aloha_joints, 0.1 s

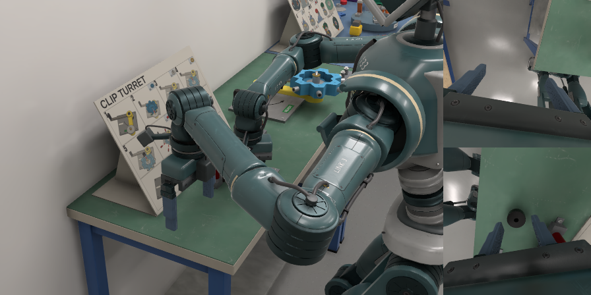R joints 81 -2 -97 90 -99 84 -32, 358 100 41, 0 -1 -100, 82 57 0, 52. L joints 110 98 -98 125 -85 101 -152, 301 418 181, 1 0 -100, 0 -100 0, 110. Torso joints 413. Base. Camera -195 1113 798, 46 -74 -50, -85 -53 1
[1.927, 1.703, -1.713, 2.182, -1.488, 1.762, -2.651, 1.00, 1.416, -0.043, -1.696, 1.568, -1.728, 1.462, -0.553, 0.48, 0.413, 0.000, 0.000, 0.000]

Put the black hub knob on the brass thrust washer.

[1.927, 1.703, -1.713, 2.182, -1.489, 1.762, -2.651, 1.00, 1.387, -0.046, -1.724, 1.556, -1.755, 1.434, -0.552, 0.48, 0.413, 0.000, 0.000, 0.000]
